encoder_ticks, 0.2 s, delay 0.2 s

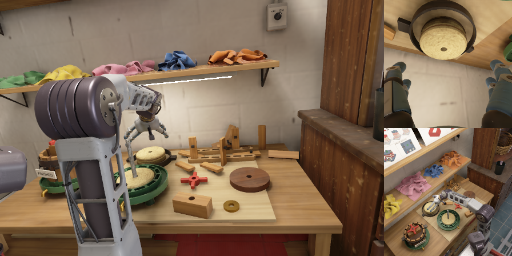R joints -1 -2 106 29 41 -133, 822 91 146, 58 33 -75, -48 88 1, 126, tips 18 -83 142, 18 83 141, -18 83 141, -18 -83 141. Torso joints 14. Base. Camera -54 -240 458, 94 14 -31, 11 -99 -11
2034,2027,3258,2373,2518,532,126,18,-83,142,18,83,141,-18,83,141,-18,-83,141,14,0,0,2048

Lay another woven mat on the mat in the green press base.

2029,2099,3275,2468,2422,418,126,18,-83,142,18,83,141,-18,83,141,-18,-83,141,14,0,0,2048
